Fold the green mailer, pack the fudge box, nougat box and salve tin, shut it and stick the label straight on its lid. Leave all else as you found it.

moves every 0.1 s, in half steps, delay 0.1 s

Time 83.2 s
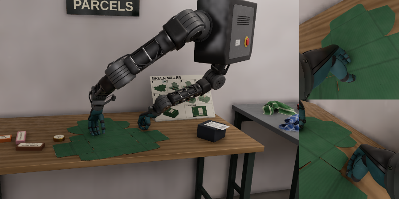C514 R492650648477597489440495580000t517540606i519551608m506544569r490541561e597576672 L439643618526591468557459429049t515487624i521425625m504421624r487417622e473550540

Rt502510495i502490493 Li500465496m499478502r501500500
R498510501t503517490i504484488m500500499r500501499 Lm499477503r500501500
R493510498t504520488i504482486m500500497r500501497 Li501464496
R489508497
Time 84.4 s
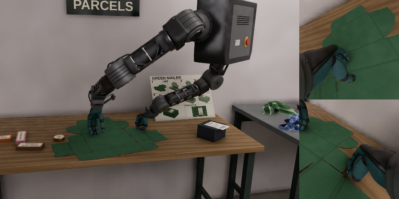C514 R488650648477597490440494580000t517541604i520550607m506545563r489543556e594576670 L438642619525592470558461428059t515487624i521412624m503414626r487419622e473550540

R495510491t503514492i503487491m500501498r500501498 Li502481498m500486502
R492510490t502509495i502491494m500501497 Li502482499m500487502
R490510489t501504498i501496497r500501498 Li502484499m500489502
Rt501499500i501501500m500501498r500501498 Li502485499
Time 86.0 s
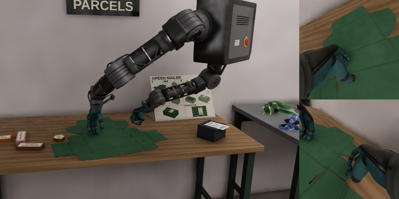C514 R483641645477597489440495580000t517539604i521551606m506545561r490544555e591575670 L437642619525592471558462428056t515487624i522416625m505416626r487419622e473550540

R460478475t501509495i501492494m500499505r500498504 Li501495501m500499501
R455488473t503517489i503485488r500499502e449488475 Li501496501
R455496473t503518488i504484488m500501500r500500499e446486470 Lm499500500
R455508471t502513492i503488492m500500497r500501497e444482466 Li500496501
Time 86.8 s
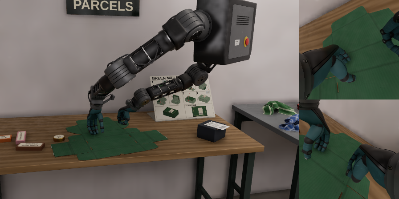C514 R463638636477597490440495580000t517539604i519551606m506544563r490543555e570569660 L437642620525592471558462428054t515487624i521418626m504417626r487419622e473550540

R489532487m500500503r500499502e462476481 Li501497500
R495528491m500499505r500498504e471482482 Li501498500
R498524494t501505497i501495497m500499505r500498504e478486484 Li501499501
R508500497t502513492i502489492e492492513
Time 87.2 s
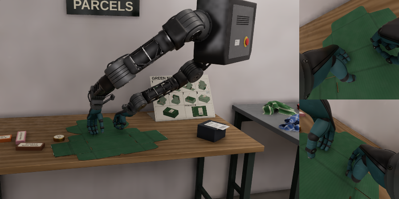C514 R458644633477597490440495580000t517538605i520551607m506544565r490542557e562564655 L437642620525592471558462428054t515487624i521417625m504419625r487419622e473550540

R522466503500502500500t503519487i503484487m500500499r500501500e510498549 Li501500501
R537440511t502514492i501488492m500500497r500501497
R547432516t502509495i502492495 Li501500501
R554428518t502505497i502496497m500500497r500501498 Li501500501
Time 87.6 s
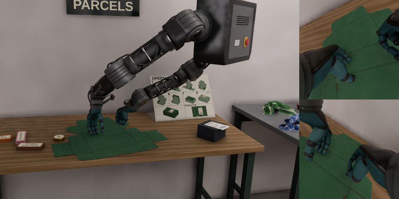C514 R462636635477597490441494580000t516540605i519551607m507544565r490543557e563563663 L437642620525592471558462428053t515487624i521418625m504419625r487419622e473550540

R557428519t502500500i501500500m500500497r500501498 Li501501501
R544450513t501499500m500501498r500501499e529494549
R525480504m500500502r500499502 Li501501501
Rm500500504r500498503
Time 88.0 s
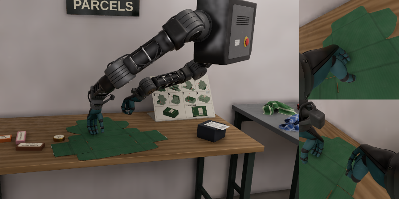C514 R470623639477597490440494580000t517539605i520551607m507545562r490544555e571563676 L437642620525592471558462428053t515487624i521418625m504419625r487419622e473550540

Rt501506497i501495497m500499505r500498504 Li501502501
Rt502514492i502488491m500500503
Rt503519488i503484487m500500499r500501500
Rt502513492i501489492m500500497r500501497
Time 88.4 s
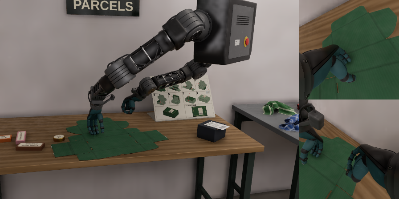C514 R470623639477597490440494580000t517540604i521550606m506544567r490541559e571563677 L438642620525592470558461428050t515487624i521424626m504420625r487419622e473550541

R509504495t502508495i502493495m500500497 Li500495501m500499501
R510506492t502503498i502497498m500500497r500501498 Li500494500
Rt501498500i501502500m500500497r500501498 Li500492500
Rt501497501i501502501m500501499r500501499 Li500492500m500498501
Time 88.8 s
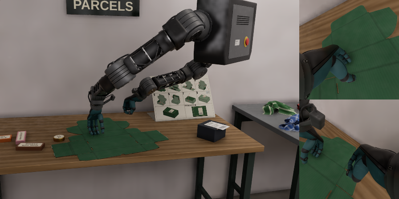C514 R471624639477597490440494580000t517540604i520550606m507544563r490543556e571563677 L438643620525592470557460428049t515487624i521425625m504421625r487419622e473550541

Rm500500502r500499501 Li500491501
Rt501503498i500497498m500500504r500498504 Li500490501m500497502
R515506501t502512493i502489492m500500504 L519510481
R530512507t503519487i503483486m500500501r500500501 L519484481i500489501
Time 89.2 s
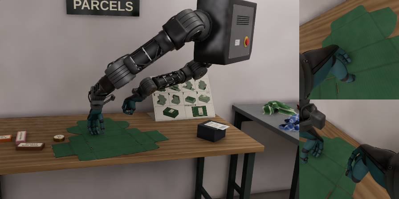C514 R471624638477597490440494580000t517539604i521551606m507544565r490542558e571563677 L438642619525592469557460428050t515487624i521423625m504421625r487419622e473550541

R540518512t502515491i503487490m500501498r500501498 L507460477494492496500i500491501m500498501
R539516515t502510494i503491494m500500497 L483440474497482499500i500499500m500501499
R533514516t501505497i502495497m500500497r500501498 L455442458499470503500i500505500
R535516516t501500499i501499499m500501497r500501498 L439464436499456504500i500507499e491472453
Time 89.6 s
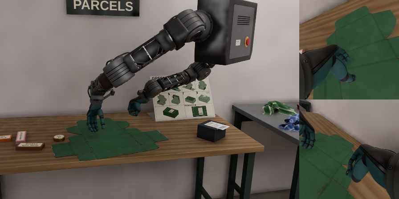C514 R478627641477597490441495580000t517541604i520550606m507545564r490543557e577565680 L438634614529591469563458434056t515487624i521413626m504419626r487419622e471547535

R538520513t500497501i500502501m500501498r500501498 L433484419502446506500i500505500e496476449
R534520512m500500501r500500501 L428490416503442508500
R527522512500502500500m500499504r500499503 L427490419503442508500
R525524511t501504498i501496498m500499505r500498504e516502511 L427488419503442508500
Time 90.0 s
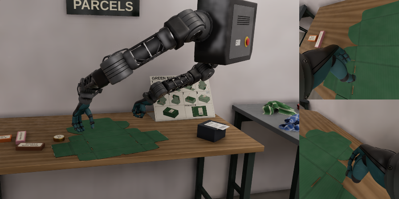C514 R485630644477597490441495580000t517538604i520552607m507545562r490543556e583566683 L423630599534592483585462462052t515487624i521419626m504419625r487419622e471542525

R522526510t502513493i502488492e514500510 L426488417503442508500
R518526509t503520488i503483487m500500501r500500501 L429490418501444508500
R515528508t503516491i503486490m500500497r500501498 L429492420501444508500
R510528505t503511494i503490493 L431496420503444508500
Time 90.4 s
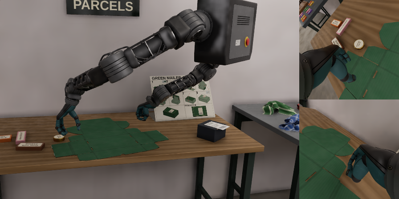C514 R490636646477597490441495581000t517541604i520550606m507544566r490542559e586567685 L408627583533594498594467500052t515487624i521420626m504419625r487419622e471540519

R507526502t502506497i502494496r500501498 L440510433502452506500
R504526501t501501499i501499499m500501497r500501498 L454532450501466504500
R505524503t501497501i501502501r500501498 L474552473499480503500
R503524503m500500501r500499500 L487560487499492503500
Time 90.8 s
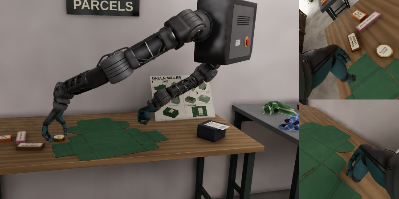C514 R491641646477597490441495581000t517540604i520551606m507545562r490543556e588568684 L397631570529595509591469528052t515487624i521420626m504419625r487419622e471540519

R501518502m500499504r500499502 L495548497e501514529
R500510500t501504498i501496497m500499505r500498504
Rt502513493i502488492 L498504501
Rt503519487i503483486m500500501r500500501
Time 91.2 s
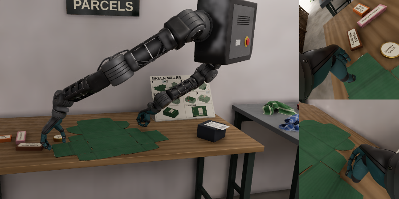C514 R491644647477597490441495581000t518539604i521551606m507544566r490542558e588568683 L396639569528595509591470530052t515487624i521420626m504419625r487419622e471544525

Rt503516490i503486490m500500497r500501498
Rt502510494i503490494
Rt502506497i502495497r500501498
R496498501t501501499i501499499m500501497r500501498
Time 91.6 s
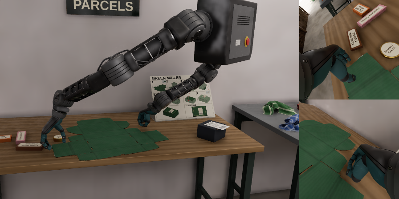C514 R491644647477597490441495581000t517540604i520550606m507544563r490543557e588569682 L396639569528596509591470530052t515487624i521420626m504419625r487419622e471544525

R493496504t500497501i500503501r500501498
Rm500500501r499500500
Rm500499504r500499502
Rt501506497i501494497m500499505r500498504
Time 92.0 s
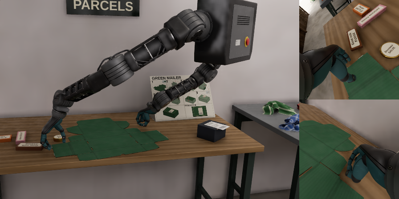C514 R490644647477597490441495581000t517538605i521553607m507545562r489543556e587568683 L396639569528596509591470530052t515487624i521420626m504419625r487419622e471544525

Rt502514492i502487491
Rt503519488i503483487m500501500r500500501
R500508500t502514491i501488491m500500497r500501497 L499508498
R500520500t502509494i502491494m500500497r500501497 L499518498
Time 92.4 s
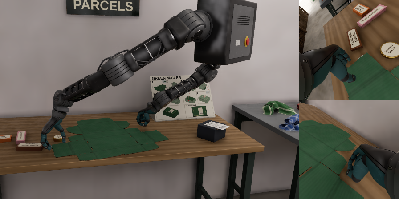C514 R490644647477597490441495581000t516541604i520550606m507544566r490542559e587568683 L396639569528596509591470530052t515487624i521420626m504419625r487419622e471544525

R502526499t502504497i502495497m500500497 L499524498
R502524499t501500500i501500500m500501497r500501498 L500522500
R500520500t501497501i500502501m500501498e492500496 L501520502
R497516499i498503501m500500502r500500501 L503516501
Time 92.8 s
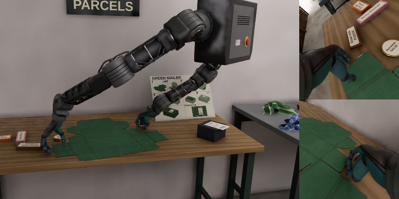C514 R491649647477597490441495581000t517540604i522550606m507545562r490543555e587569681 L396644569528595509591470530052t515487624i521420626m504419625r487419622e472545528

R493510498m500499504r500499503 L510510505
R492504494t501506497i501495497m500499505r500498504 L520510508
R496502501500498500500t502514492i502487491 L530510507501498497500i500498500
R503502509500496500500t503518488i503483487m499500500r500500501 L537510503501496497500
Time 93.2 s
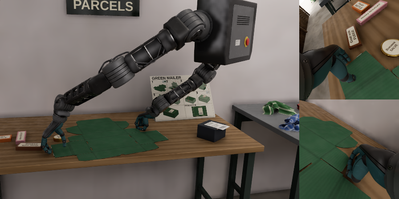C514 R489650646477597490441495581000t518540604i522551606m507544566r490542558e585569679 L396644570527596509591472530052t515487624i521419625m504420625r487419622e472546528

R511502515500494500500t503514491i502487491m500500497r500501497 L539510498499494498500
R513500515499492498500t502509495i502491494r500501497 L540510493499494496500i500501500
R512500517499492498500t502505497i502495497m500500497 L541510491499492496500
R513500519500492500500t501500500i501500500m500501497r500501498 L545510489501490496500
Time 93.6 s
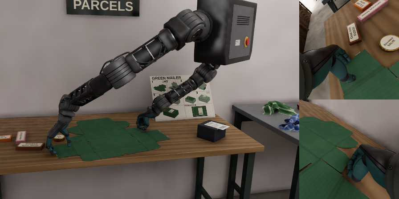C514 R490650649478597489437495578000t517541604i520550606m507544563r490542556e587569682 L402644569526596510590472534053t515487624i521419625m504419625r487419622e474546522

R513500519500490500500t500497501i500502501m500501498 L549510488501490496500i500501500
R513500519500490500500m500500502r500500501 L551510489501490496500m500501500
R513502521500490500500m500499504r500499503 L553510489499490496500
R516504522500490500500t501505497i501496497m500499505r500498504 L556510490499490496500
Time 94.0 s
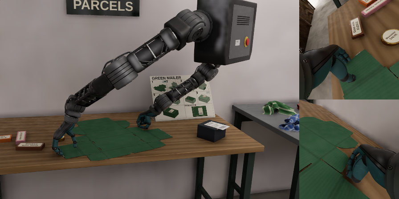C514 R492650653479597487432495573000t517538605i521552606m507545563r490543556e589567686 L410644567525596513587472540053t515487624i522419625m504419625r487419622e476545515

R515502520500490500500t502514492i502488492r500499503 L556510490501490496500i499501501
R515502520500490500500t503519488i503484487m500501500r500500501 L556510490501490496500
R513500519500488500500t503514492i502488492m500500497r500501497e508484525 L556510490501490496500i499501501
R513500519500490500500t503509495i503491495m500500497r500501497 L556510490499490496500
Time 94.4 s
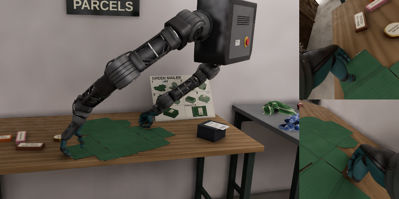C514 R494650657480597486427495568000t516541603i520550606m507544566r490542559e593565691 L419644565524596515584472546052t515487624i522420626m504420625r487419622e478543509

R513500519500490500500t502504497i502495497m500500497 L556510490499490496500i499501500e504490482
R513502515497490499500t501499500i501500500m500501497r500501498 L554512491501490496500
R511500515499492498500t501497501i501502501m500501498 L550510492501490496500
R508500512500492500500i498503502m500500502r500500501 L547510495500492494500i499500500
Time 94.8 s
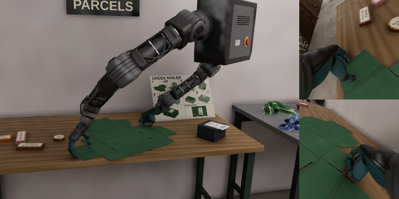C514 R496650661481597484422495563000t517540604i522550606m507545562r490543555e595562695 L428644564523596516581472552052t515487624i521420625m504420625r487419622e479541505

R510502511500494500500i499502501m500499504r500499503 L542510494500494494500
R510502511500494500500t501505497i501496497m500499505r500498504 L540510495501494496500
R509502508t502514492i502489492r500499503 L532510496
Rt503519488i503484488m500501500r500500501
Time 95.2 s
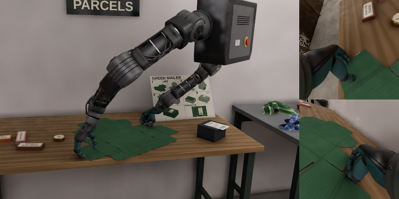C514 R498650663481597483419495559000t517539604i522550605m507544566r490542558e596561697 L434644563522596518578472556052t515487624i521421625m504420625r487419622e481540502

Rt502514492i501488492m500500497r500501497 Li499499500
Rt503509495i503491495m500500497r500501497
Rt502504497i502496497m500500497
Rt501499500i501500500m500501497r500501498 L510510499499498496500
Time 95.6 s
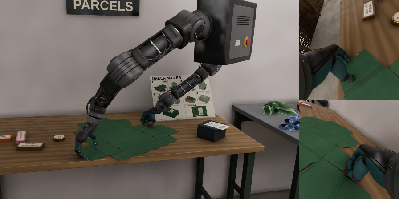C514 R498650663481597483419495559000t516541604i520550606m507544564r490543556e597561698 L435644563522596518578471556052t515487624i521420625m504420625r487419622e481540501

R504502501t501497501i501503501m500501498
R506502498500498500500t500497501m500500502r500500501 Li499498501
Rm500499504r500499503 Li500498501
R504502501t501505498i501494497m500499505r500498504
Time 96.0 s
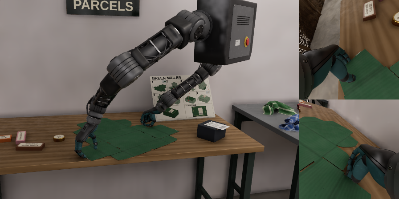C514 R498650663481597483419495558000t517538604i521553607m507545563r490543556e597561698 L435644563522596517577472557052t515487624i521421625m504420625r487419622e481540502

Rt502514492i502487491
Rt503519488i502482487m500501500r500500501
R503500501t502514492i501488492m500500497r500501497 L510506499i500497500
R500500506t502509495i502491495m500500497r500501497 L510496499
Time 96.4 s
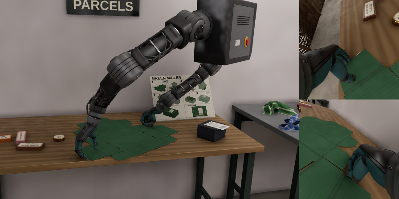C514 R498650663481597483419495558000t516541603i520550606m507545566r490542559e597560698 L435644563522596517577472557051t515487624i521421625m504420625r487419622e481540502

R497500509t502505497i502496497m500500497 L508484499i499497500
R498502507t501500500i501500500m500501497r500501498 L502466506
R497504503t501498501i500502501m500501498 L499450515i500501500
R500506500t500498501m500500502r500500501 L502442527
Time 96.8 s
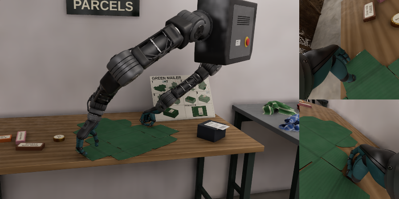C514 R498650664482597483419495558000t517540604i522551606m507545562r490543555e597560698 L436639563523596517577471557053t515487624i520418625m504420625r487419622e481538500

R500508500t501504498i500495497m500499505r500499504 L506438538
Rt502513493i502488491 L508436542i500501500
R502508499t503518489i503483487m500500501r500500501 L506446536
Rt504518490i503484489m500501498r500500499 L502470520
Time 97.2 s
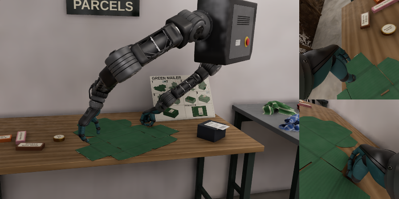C514 R498650664481597483419495558000t517540603i520550605m507544566r490542558e597560698 L437626571524596517577471557052t515487624i521419625m504420625r487419622e479535500

Rt504518490r500501498
Rm500500498
Rt504519489i504484488m500500499
Rr500500499
Ri504483488 Lt499504501i499494501m500508497r500504499
Ri504484487 Lt499513501i497485501m501522485r500519491
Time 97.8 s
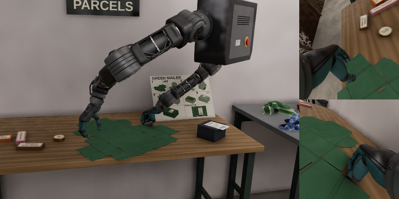C514 R498650664481597483419495558000t516540604i520550606m507545563r490543556e597560698 L437624572524596517577471557052t515487624i521419625m504420625r487419622e478535500

Lt500521500i496479499m501532466r502539470
Rt504518488 Lt501520498i496482497m502528455r503536452
Ri504485487 Lt501513497m501515469r502521459
Rt504517488 Lm501504487r501505477
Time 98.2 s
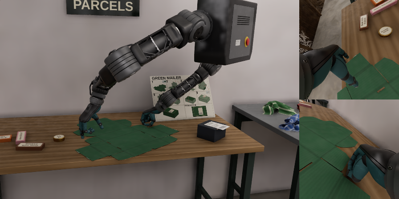C514 R498650664482597483419495558000t516540604i520550606m507545563r490543556e597560698 L437624572524596517577471557066t515507625i517399625m505452592r489456593e478535500

Lm501501494r500501493
Rt504516488 Lm500500496r500499495
Rt504515489i504487489m500500499r500501499 Lm500500496
Rt503511493i503491493m500501497r500501498 Lt500498501i500501501
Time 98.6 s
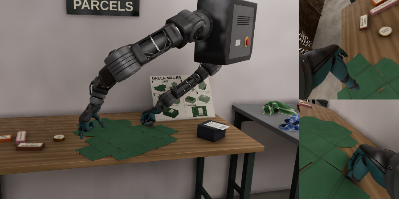C514 R498650664482597483419495558000t516540604i520550606m507545563r490543556e597560698 L437624572524596517577471557071t515512623i516395624m506457576r490461569e478535500

Rt502506496i501495496r500501498 L499500503503508501500t499489502i499511502
Rt501501499i501500499m500501497r500501498 L496502508503518503500i499511502
Rt501497501i501503501 L492504509506524504500t500492501i500505501
Ri500503502m500499503r500499502 L493506511506526506500t500496500
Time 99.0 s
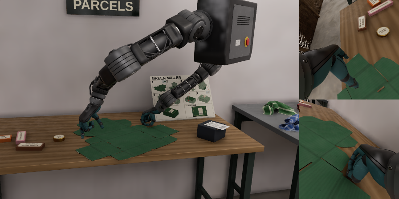C514 R498650664482597483419495558000t517540603i520550605m507546560r490544554e597560698 L437624573524596517580471552057t515504624i515406627m506457574r490460567e479534500

Rt501506498i501495497m500498506r500498504 L493504511506526506500t500497500
Rt503514493i503487492 L494504513506526504500t500496500
Rt503518490i502484489m500500502r500500502 L493504511506526504500t500496499
Ri501485490m500501499r500501499 L490506509506526506500t500496497
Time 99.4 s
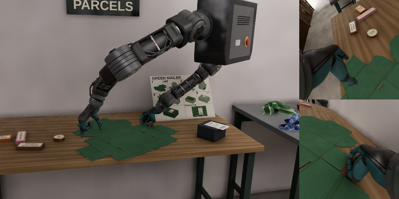C514 R498651665481597483419495558000t517540603i522550605m507544565r490542557e597560698 L435625576523596517590472535052t515499625i516407627m506457574r490460567e479533499

Rt504518490i504484489 L492506509506526506500t500496495i499491498
L493506511506526506500t500496493
Ri504484488m500500499 L493504511506526504500t500497494e496490499
Rt504519489 L493504511506526504500t500495491i500496499
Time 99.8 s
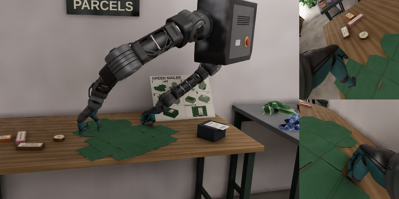C514 R497650664481597483419495558000t516540604i520550606m507545564r490543556e597560698 L434626578522596516596475516049t515493620i515402626m506457574r490460567e479533498

L491504511506526506500t500494491
Rt504514492i503487491m500501497r500501498 L493506511506526506500t501494492
Rt503510495i502491494 L491506511506526506500t501494495
Rt502505498i501495497r500501498 L490504509506526506500t501490497
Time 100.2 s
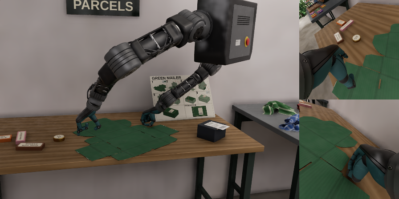C514 R498650664481597483419495558000t516541604i520550606m507545562r490543556e597560698 L432627580522596516598478496044t515486609i515398625m506457574r490460567e479531498

Rt502500500i501500500m500501498r500501498 L493504511506526504500t501491498
Rt501499501i500501501m500499502r500500501 L493504511504526505500
Rt502503499i501498499m500498505r500498503 L491504511506526506500t500498500
Rt502511494i502490493r500498504 L491504511506528506500t500497500
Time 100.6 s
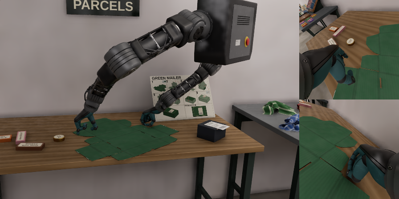C514 R497650665482597483419495558000t517540604i520551606m507546560r490544554e597560698 L430628582521596516596483477034t517476606i515398625m506457574r490460567e479531498

Rt504518489i504483487 L492504509506526506500t500501500
Rt504518489m499500500r500501500 L493504511506526504500
Rm500500499 L493506511506526504500
Rt504519489m500501498 L491506511506526504500
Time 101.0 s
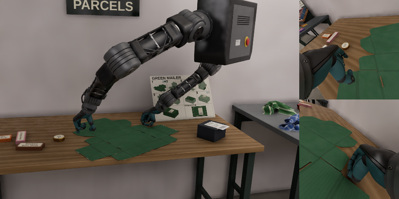C514 R498650664481597483419495558000t517540604i520550606m507544565r490542558e597560698 L429629585520597516590488458033t517476606i515398625m506457574r490460567e478531499

Rr500500499 L493506511506526506500
L493504511506526506500t499502500i500506502r500500499
Ri504483487 L491504511506526506500t500495498i500519503m500500497r500500497
L490506509506526504500t500500501i500504500m500499500r500500499
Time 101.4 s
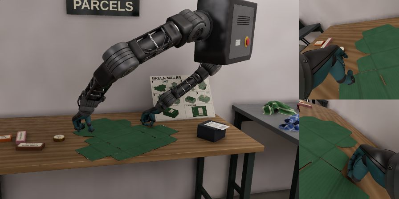C514 R498650664481597483419495558000t516541604i520550606m507545563r490543556e597560698 L427630587519597516581494442034t517477606i515399625m506457574r490460566e477531501

L490510509504526505500t500500501i500499499m500500501r500500501
L489512512504526507500i500495498
L490518514506526506500t500501500i500501499r500500501
L489524512506528506500i500503500
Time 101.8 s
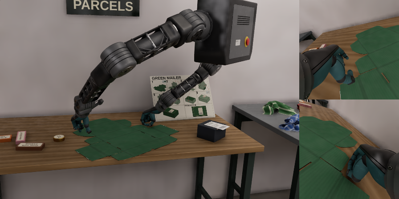C514 R498650664481597483419495558000t516541604i520550606m507545563r490543556e597560698 L425632590519597516569499427031t516477607i515405626m506457574r490460566e474532504

Rt504517490i504484489m500500498r500501498 L492532513504524505500t500503500i500504499
Rt503512493i503489492m500501497 L492538513503520503500t500505500i500505497
Rt502508496i502493495r500501498 L492544513503514503500i500504495
Rt502503499i501497498m500501498r500501498 L495546510i500504492
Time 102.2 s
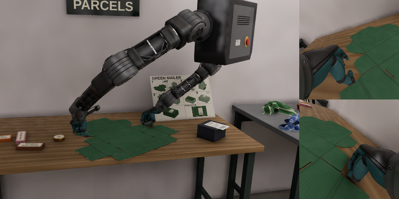C514 R498650664482597483419495558000t516540604i520550607m507546561r490544555e597560698 L423638593519597517556504417030t516479607i515411625m506457575r490460566e476541510

Rt501499501i500501501m499500500r500501499 L496534506i500504493
Rm500499503r500499502 L496516501i500504493
Rt502507497i502493496m500498506r500498504 Li500504493
Rt503515491i503486490 Li501504493
